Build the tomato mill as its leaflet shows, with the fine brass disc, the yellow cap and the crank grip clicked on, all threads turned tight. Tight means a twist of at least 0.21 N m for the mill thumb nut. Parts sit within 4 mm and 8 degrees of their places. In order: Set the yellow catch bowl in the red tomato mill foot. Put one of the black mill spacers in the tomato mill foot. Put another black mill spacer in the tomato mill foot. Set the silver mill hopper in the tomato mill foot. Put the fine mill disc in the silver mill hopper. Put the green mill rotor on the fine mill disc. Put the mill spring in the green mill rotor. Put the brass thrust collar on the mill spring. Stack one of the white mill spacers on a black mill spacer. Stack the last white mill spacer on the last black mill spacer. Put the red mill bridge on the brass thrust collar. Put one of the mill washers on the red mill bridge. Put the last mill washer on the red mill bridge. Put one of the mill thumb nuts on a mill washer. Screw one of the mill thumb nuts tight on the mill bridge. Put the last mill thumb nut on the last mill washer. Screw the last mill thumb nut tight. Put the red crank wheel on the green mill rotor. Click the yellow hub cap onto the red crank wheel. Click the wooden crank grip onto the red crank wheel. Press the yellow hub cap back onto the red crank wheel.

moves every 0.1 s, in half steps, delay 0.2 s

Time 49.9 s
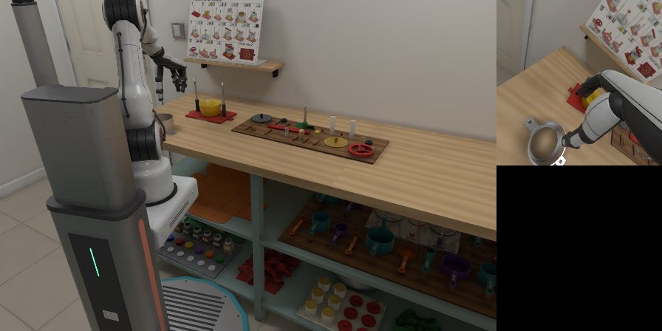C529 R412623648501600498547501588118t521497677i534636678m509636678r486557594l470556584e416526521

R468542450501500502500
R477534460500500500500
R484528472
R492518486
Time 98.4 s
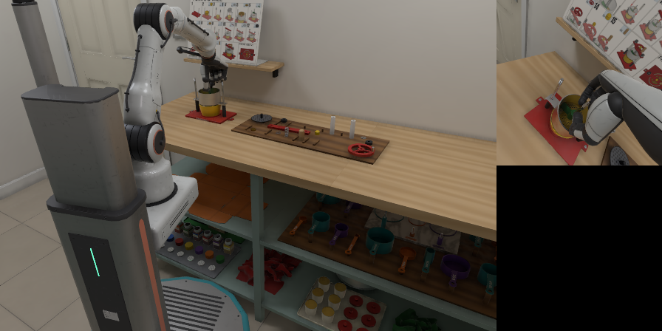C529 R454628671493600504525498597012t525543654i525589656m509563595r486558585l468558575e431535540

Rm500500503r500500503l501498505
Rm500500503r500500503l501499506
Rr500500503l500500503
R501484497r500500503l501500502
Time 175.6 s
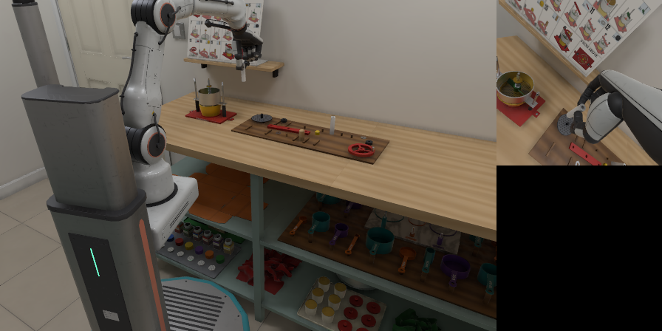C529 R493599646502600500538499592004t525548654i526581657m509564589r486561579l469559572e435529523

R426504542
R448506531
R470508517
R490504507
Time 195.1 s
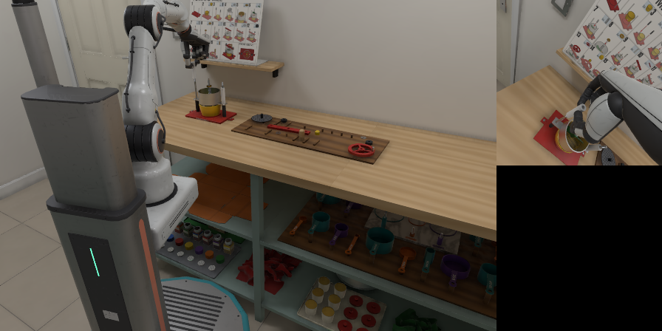C529 R438603680503600504537495593003t525548654i526581657m509564589r485561580l469559572e422536543

R501498502
hold
R499496498
R498496496
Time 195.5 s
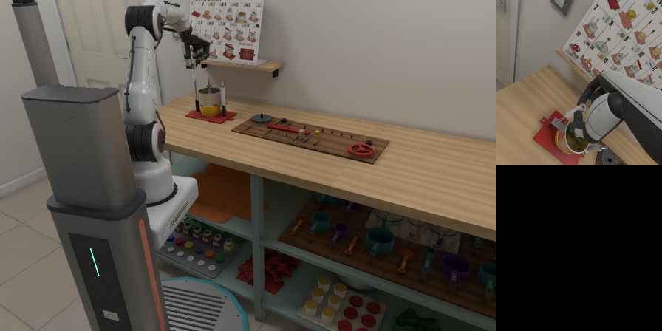C529 R438604681503600504537496593003t525548654i526581657m509564589r485561580l469559572e422537543

hold
R500498496
hold
hold
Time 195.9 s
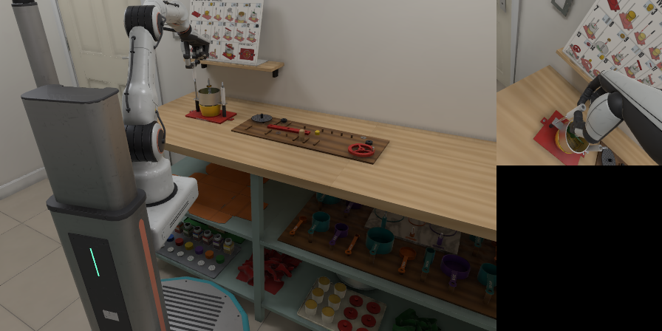C529 R437604681503600504537495593003t525548654i526581657m509564589r485561580l469559572e422537543

hold
R501516497
R501538497
R501558497
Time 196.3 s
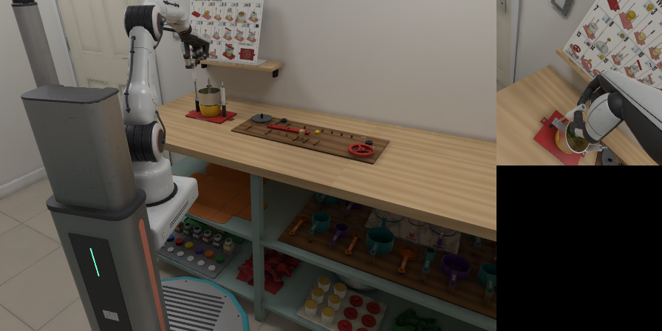C529 R438604681503600504537495593003t525548654i526581657m509564589r485561580l469559572e422537543

R501566497
R501568497
R501566497
R501556497
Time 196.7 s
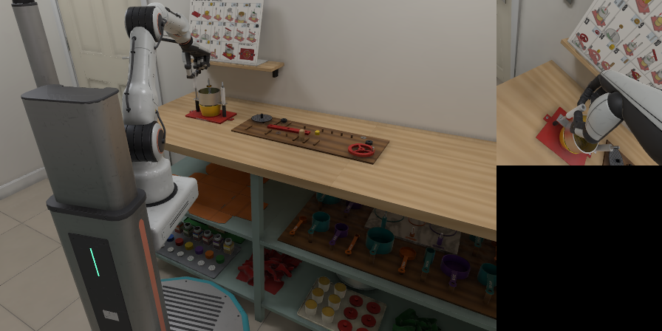C529 R437617681503600503537496593003t525548654i526581657m509564589r485561580l469559572e422537544

R503544497
R503522497
hold
hold
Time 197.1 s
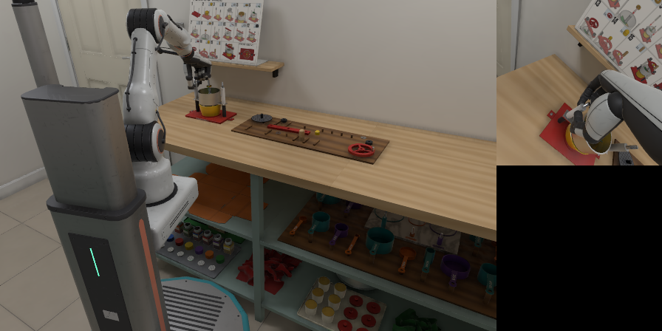C529 R437628681503600504537496593003t525548654i526581657m509564589r485561580l469559572e423539547

hold
Rt500503500i501495498
Rt500501500i500499499
Rt500499500i500501500l500500501
R501498497i500502500l500500501
Rt500498500i500502500l501500500
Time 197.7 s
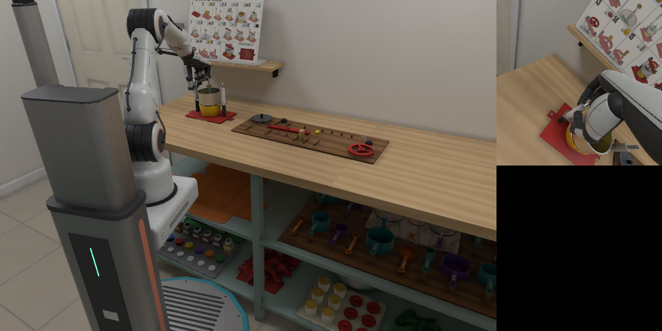C529 R437628681503600504537496593004t525548654i526582657m509564589r485561580l469559572e423539547

Rt500497500i500502500l501500500
Rt500493501i499508499m500499503r500499502l501499502
Rt499491501i498510500m500499508r501497505l501497504
Rt499495500m500499508r501497509l501497508
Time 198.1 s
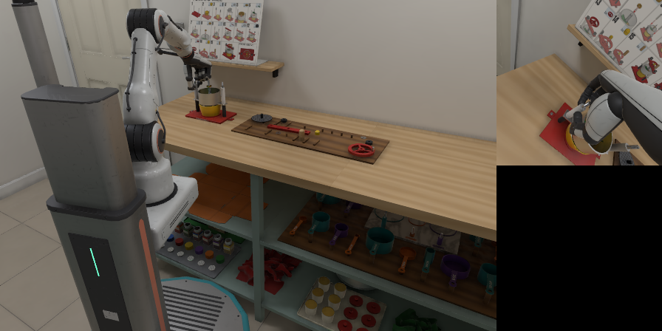C529 R438629681503600504537496593008t525545654i526584657m509564589r485561580l469559572e423539547

Rm500500509r500500506l500499505
Rm500500508r500499504l501499504
Rm500499507r500500503l501500502
Rm500500503r500500503l501500502
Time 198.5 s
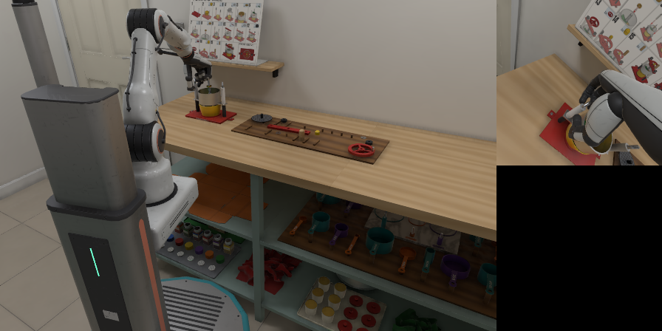C529 R438629681503600504537496593018t524539654i524594657m509563599r486559588l469556579e423539547

Rm500499502r500500503l500500503
Rm500500501r500500503
Rr500499502l500500502
R501492497r500499502l501500502
R501472497
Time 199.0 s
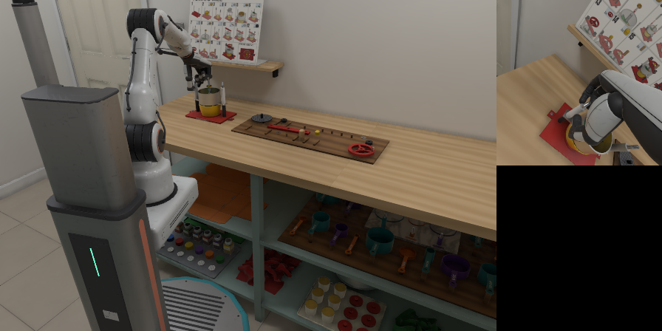C529 R437629681503600504537496593018t524539654i524594657m509562605r486558592l469556583e423539547

R503450497
R506434493
R516432487
R538446471
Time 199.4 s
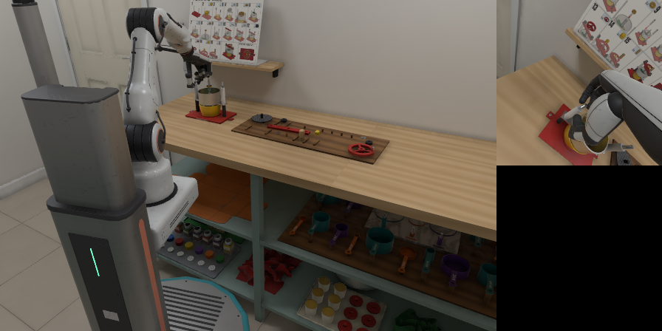C529 R438624681503600504537495593018t524539654i524594657m509562605r486557594l470556585e423538545

R561460459500502500500
R580476447498504501500
R588492441
R594504441498504501500
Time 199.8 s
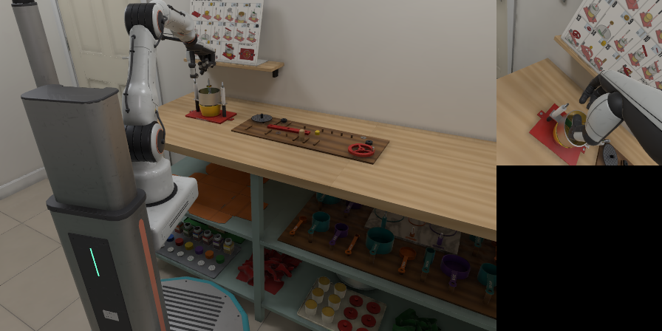C529 R445612675503600504537495593018t524539654i524594657m509562605r486557594l470556585e424534539

R594510441
R591516442500504500500
R593520441
R591524444
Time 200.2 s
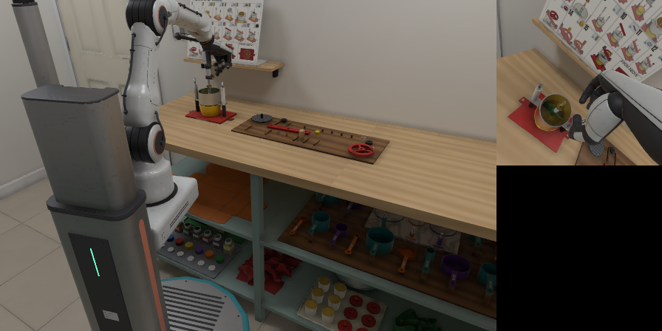C529 R464612663503600503539496592018t524539654i524594657m509562605r486557594l470556585e429531531

R593528443498504501500
R591528444
R590528445499504498500
R589532443499504498500
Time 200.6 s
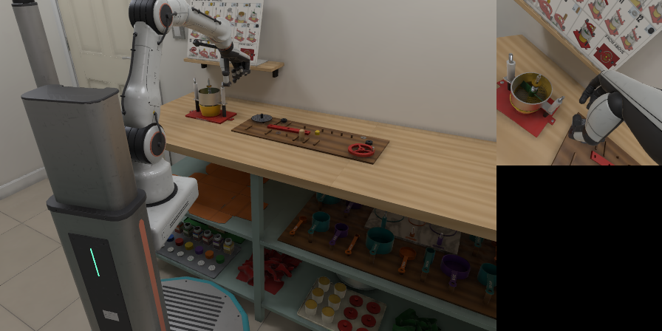C529 R484618651502600503541496591018t524539654i524594657m509562605r486557594l470556585e434529526

R587534444
R585538445500504500500
R586540442
R584542443499504498500
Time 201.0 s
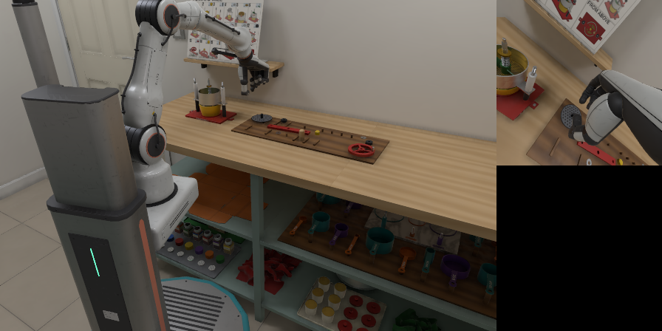C529 R503625639502600503543497590018t524539654i524594657m509562605r486557594l470556585e439530524

R583542443
R580548442497504499500
R577550441
R571554442500502500500
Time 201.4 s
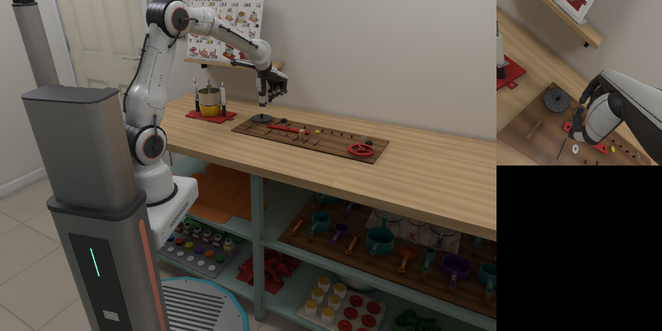C529 R522634627502600502545497589018t524539654i524594657m509562605r486557594l470556585e446532524

R563556448
R543552462499502498500
R523540477
R506520489499502498500
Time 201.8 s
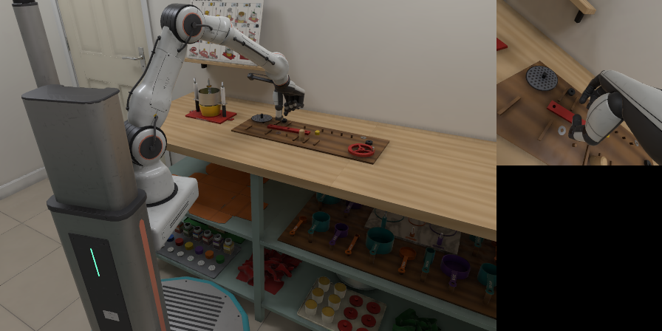C529 R537646616501600502547498588018t524539654i524594657m509562605r486557594l470556585e456536525

R500504496
hold
hold
hold
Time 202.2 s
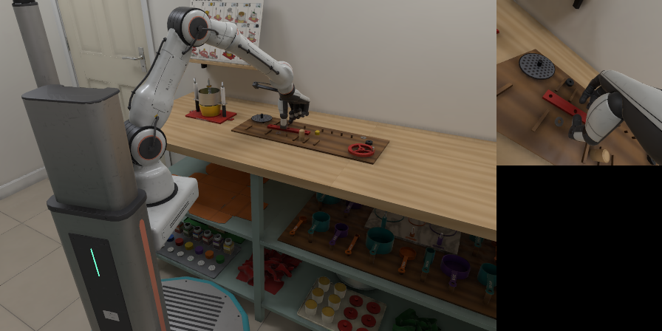C529 R541652613502600501548498588018t524539654i524594657m509562605r486557594l470556585e458537525

hold
R496498500
hold
hold
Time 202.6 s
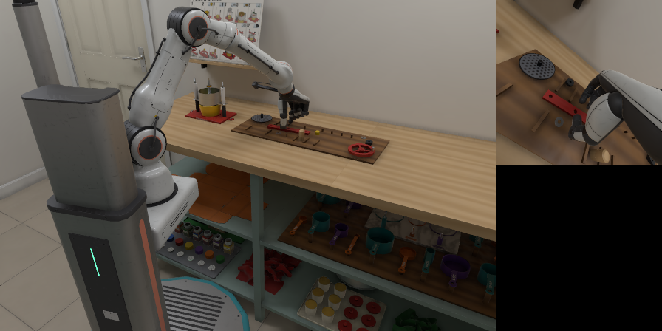C529 R541652613502600501548498588018t524539654i524594657m509562605r486557594l470556585e458537525

hold
R497510499502500499500
R497522499
R497528499
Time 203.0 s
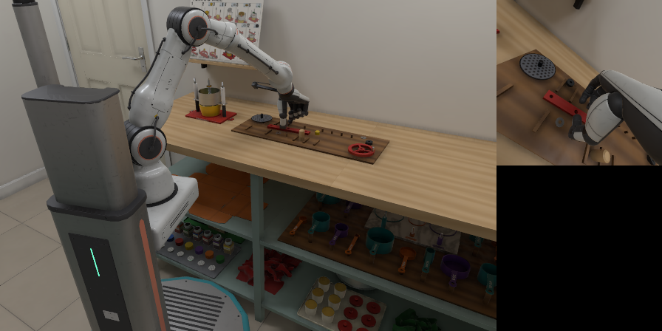C529 R540652613502600501548498588018t524539654i524594657m509562605r486557594l470556585e458537525

R497524499
R497514499
R499502498
Ri500501500
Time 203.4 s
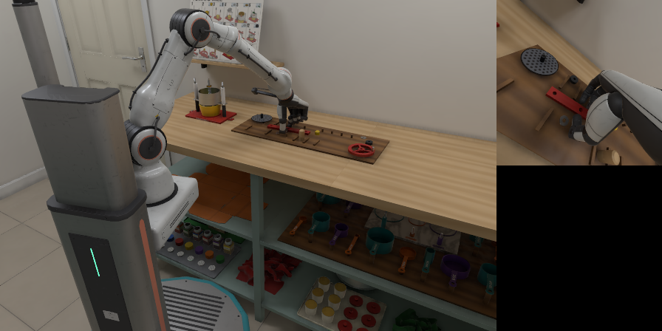C529 R540658613502600502548498588018t524539654i524594656m509562605r486557594l470556585e460539527

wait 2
Rt500504500i500496500
Rt500505500
Ri500495500
Ri500495500
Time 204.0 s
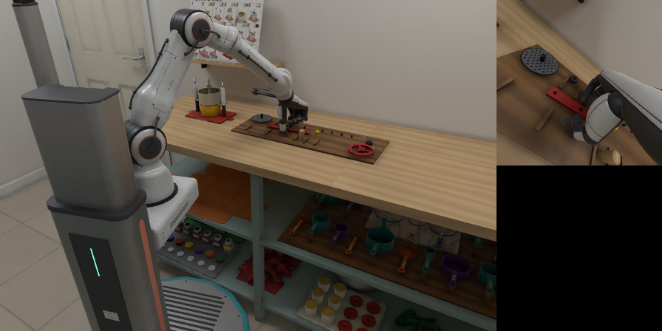C529 R540658613502600502548497588015t524540654i524593656m509562605r486557594l470556585e460539527

Rt500502500
Ri500495500
Rt501501499i501497499r500500499l500500499
Rt501507497i502491496m500500496r500500496l500500496
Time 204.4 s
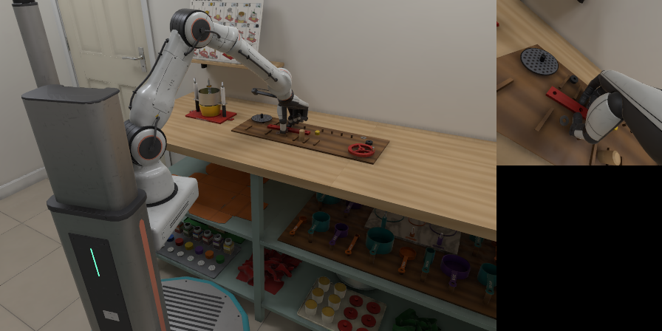C529 R540658613502600502548497588010t524544655i525588657m509562605r486557594l470556585e460539527

Rt502514494i503487493l501500496
Ri502487493m500500495r500500496l501501496
Rt501516494i502485494m500500495r500500496l501501496
Rr500500496
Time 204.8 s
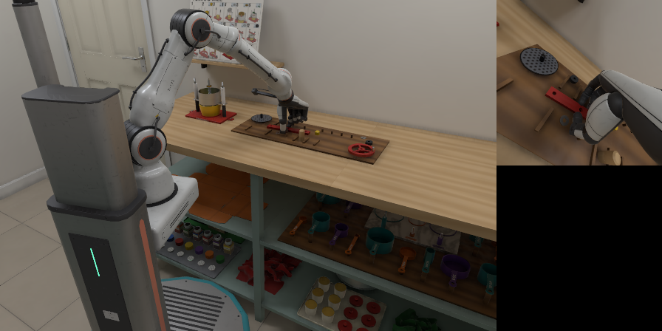C529 R540658613502600502548497588008t525544654i526586656m509562601r486557590l470556581e460539527

Rt502516494m500500496r500501496l501501497
Rm500500496r499501496l500501497
hold
R497492499t502516493i503485492m500500496r499501496l500501497
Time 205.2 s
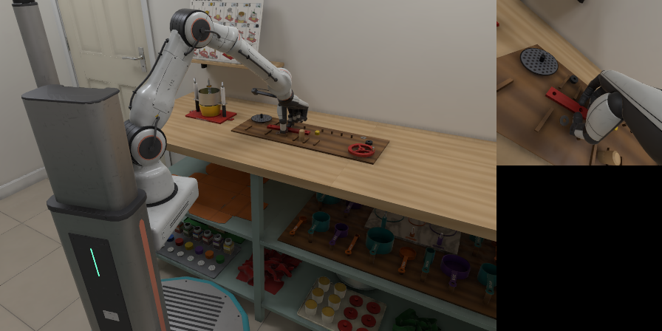C529 R540658613502600502548497588008t524544654i525586656m509562596r486558585l470557577e460539527

R497472499m500500496l500501497
R493444503
R481416510m500502498r500502498l500501498
R465406519
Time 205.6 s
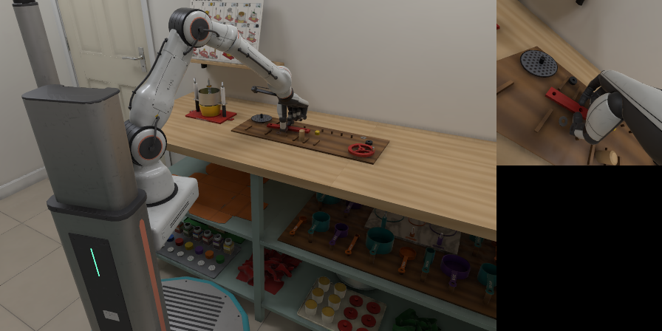C529 R540654613502600502548497588008t524545655i525586656m509562591r486558581l469559573e459538526

R450406532
R438414539
R430424545500502500500
R425434549
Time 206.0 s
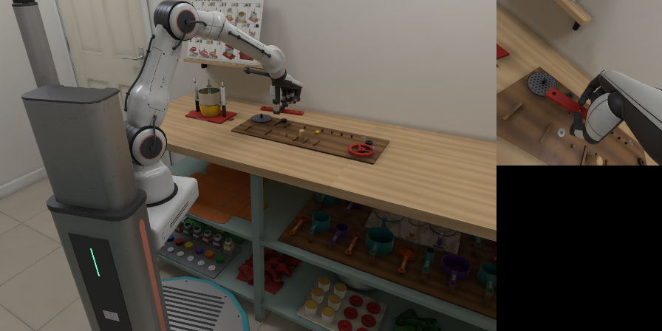C529 R532636619503600502548497588009t524545655i525586656m509564590r486560580l469559572e451533522

R421442550
R418446552
R416452553501502502500
R415458555
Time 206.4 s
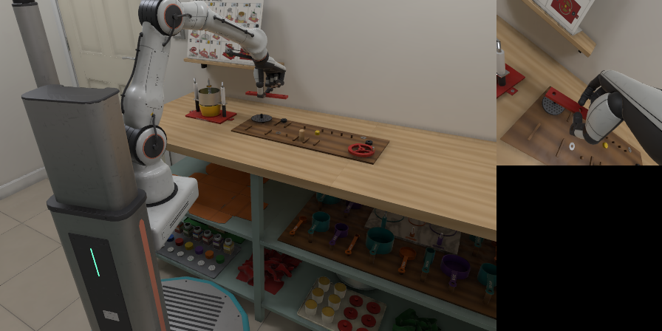C529 R516622629503600502549496587009t524545655i525586656m509564590r486560580l469559572e441529521

R412462559
R411466557500502500500
R411470557
R411472557
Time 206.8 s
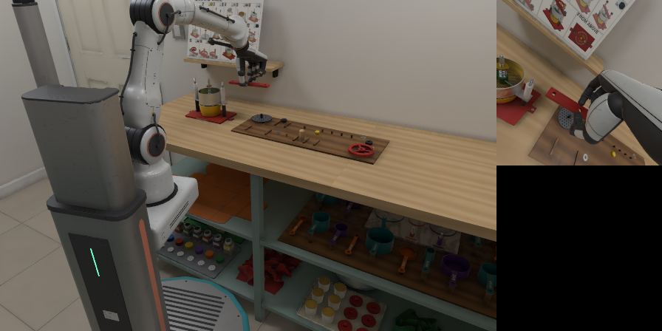C529 R497614642503600502550497587009t524545655i525586656m509564590r486560580l469559572e435528521

R411478557501500502500
R409482556
R407488557501502502500
R410492555
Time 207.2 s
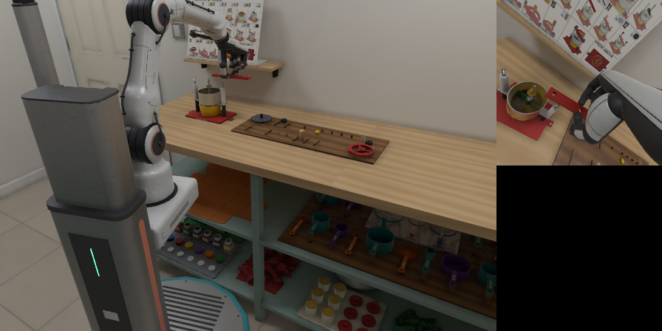C529 R478609655503600502551497586009t524545655i525586656m509564590r486560580l469559572e431529526

R411500553
R424508545500500500500
R448518531
R470522517
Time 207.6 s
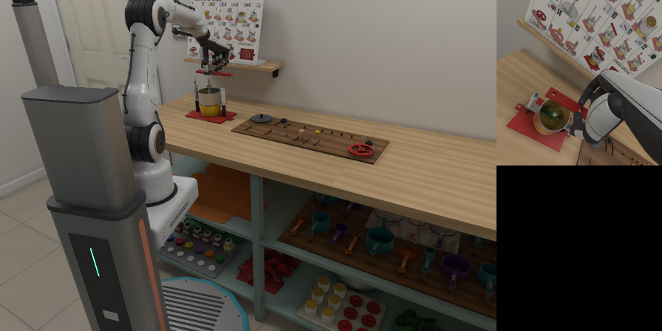C529 R459608667503600502552497585009t524545655i525586656m509564590r486560580l469559572e427532533

R489514505503500501500
hold
hold
hold
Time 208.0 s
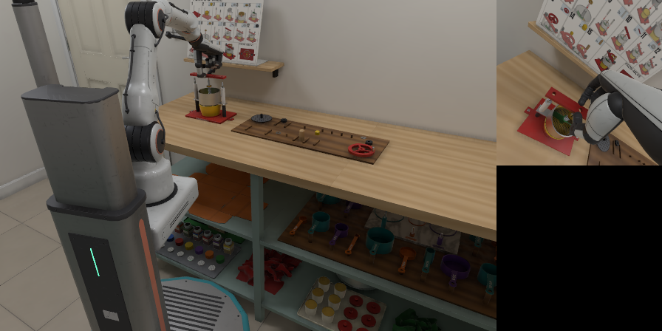C529 R453612671503600502552496585009t524545654i525586656m509564590r486560580l469559572e425534538

hold
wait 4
R502498495
hold
R503496497
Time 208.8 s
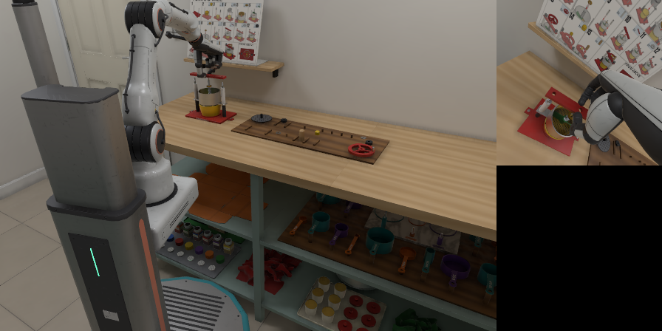C529 R453612671503600503552496585009t524545654i525586656m509564590r486560580l469559572e425533537

hold
hold
hold
R501500497500502500500
R501502497501504502500
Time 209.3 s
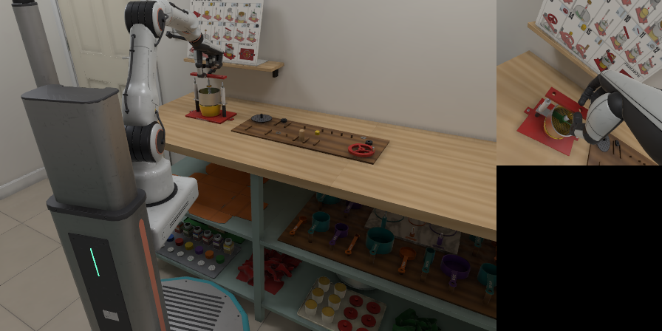C529 R453612671503600503552496585009t524545654i525586656m509564590r486560580l469559572e425533537

R499504498
R498506496
R500508496
R501508497
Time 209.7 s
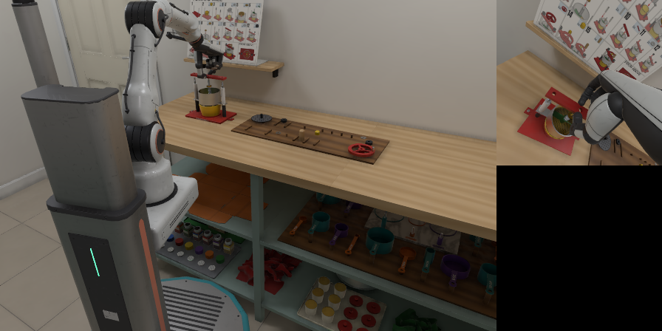C529 R453613671502600503554497584009t524545654i525586656m509564590r486560580l469559572e425533537

R501508497
R501510497
R501508497
R501508497
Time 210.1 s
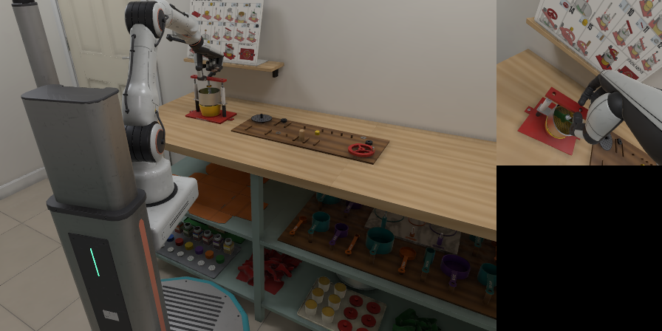C529 R453615671502600503554497584009t524545654i525586656m509564590r486560580l469559572e425534538

R501510497
R501508497
R499508498
R499508498
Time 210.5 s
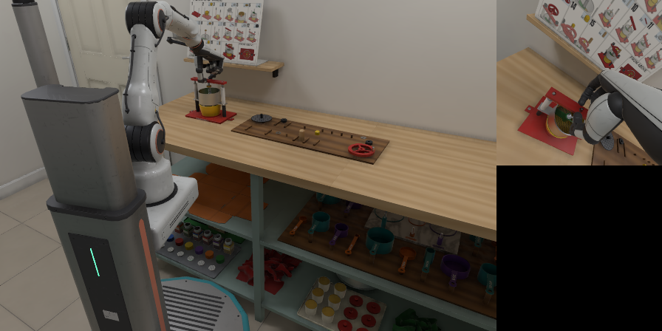C529 R453618670502600503554497584009t524544654i525586656m509564590r486560580l469559572e425534538

R501508497
R501508497
R501508497
R501508497
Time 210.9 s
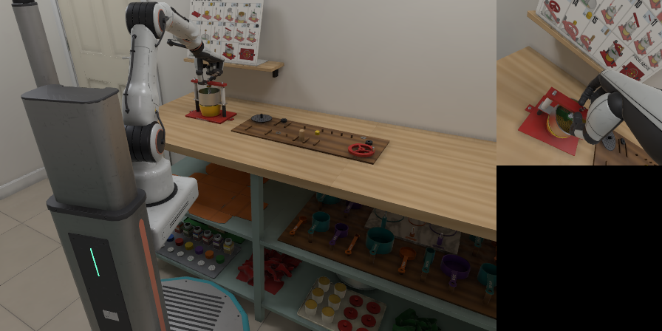C529 R453620671502600503554497584009t524544654i525586656m509564590r486560580l469559572e425534539

R501506497
hold
hold
Rt502511496i502490496
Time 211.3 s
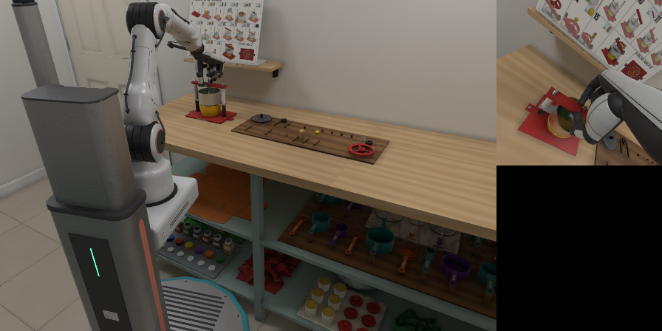C529 R453622671502600503554497584009t524544654i525586656m509564590r486560580l469559572e425534539

Rt500503499i500498499
Rt500499500i500501500
Rt500498500i500501500
Rt500498500i500502500
Rt500497500i500502500
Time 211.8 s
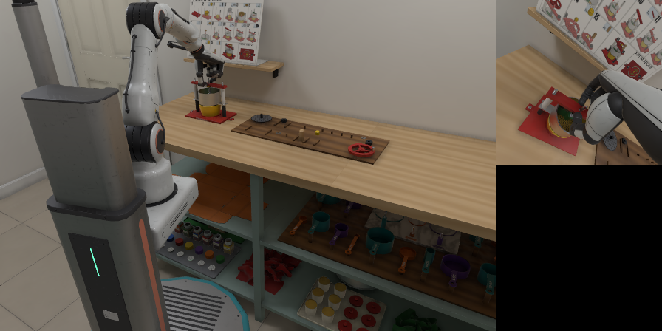C529 R453622671502600503554497584011t524543655i525587657m509564590r486560580l469559572e425534539

Rt500495501i499506500m500499504r500499502l500499502
Rt500496500m500499508r500496505l501496504
Rt500499500m500499508r500498508l500499506
Rm500500509r500499506l501499504
Rm500499507r500500504l501499508
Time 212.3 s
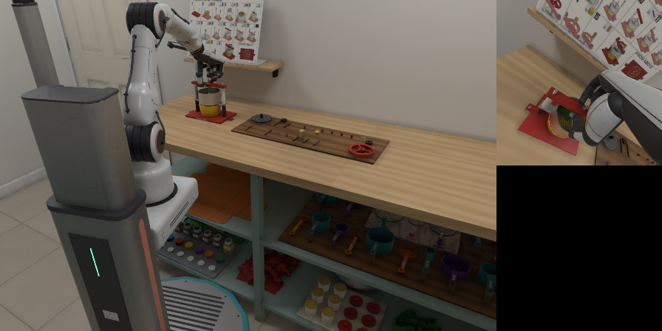C529 R453622671502600503554497584018t524538655i524593657m509563594r486558582l469558574e425534539

Rt500501500m500499506r500500503
Rr500500503
Rr500500503
R501490497r500500503
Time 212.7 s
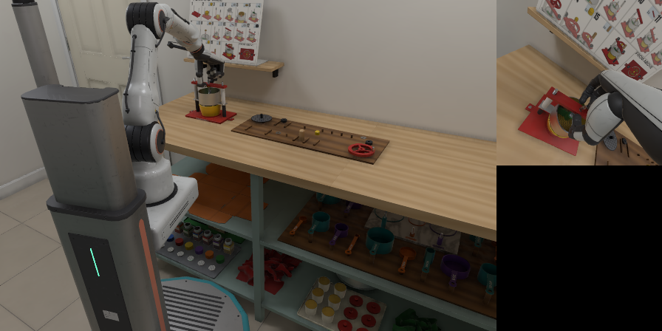C529 R453622671502600503554497584017t524539655i524594657m509562603r486557589l470555582e425534539

R501474497r500500503l500500501
R507460495m500500501
R520458485
R540466472
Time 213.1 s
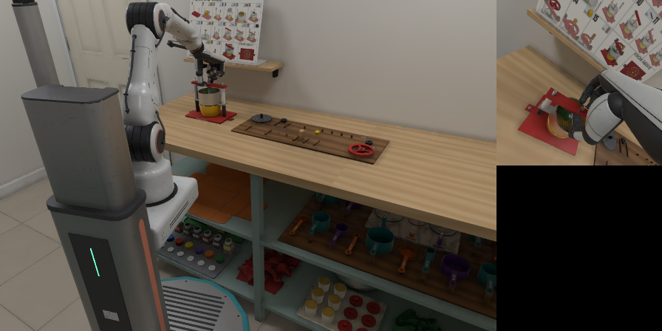C529 R453620671502600503554496584017t524540655i524594657m509562605r486557593l470555584e425534539

R567478459498502501500l501500500
R587490448498504501500
R596498444
R597502446500502500500
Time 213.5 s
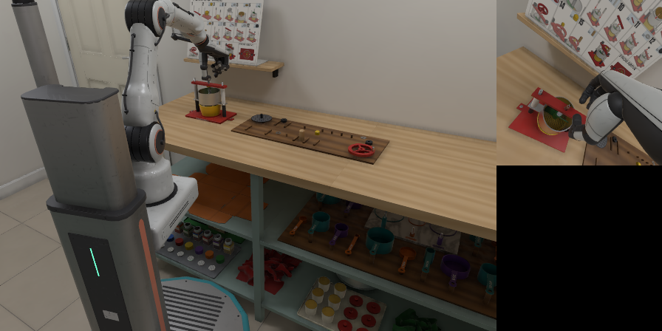C529 R462613665502600503554497584017t524540655i524594657m509561605r486557594l469555585e427532534

R599506447
R600510449500504500500
R599512452
R598514450
